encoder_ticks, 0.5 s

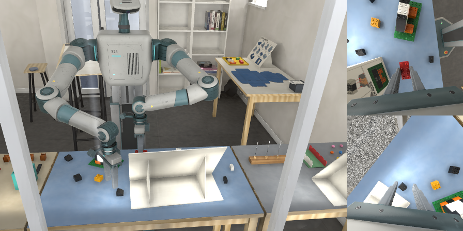R joints 73 18 -89 73 -104 82 -64, 684 -79 85, 0 0 -100, -86 -51 0, 52. L joints 79 25 -102 115 73 -80 -4, 483 62 105, 0 1 -100, -99 12 0, 31. Torso joints 809. Base. Camera 1714 17 934, -88 15 -45, 15 99 3
2882,2249,1036,2881,862,2977,1318,52,2944,2330,884,3357,2878,1143,2006,31,809,0,0,2048

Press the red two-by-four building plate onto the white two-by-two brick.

2882,2249,1036,2882,862,2977,1318,52,2949,2132,913,3281,2914,1103,1997,0,809,0,0,2048
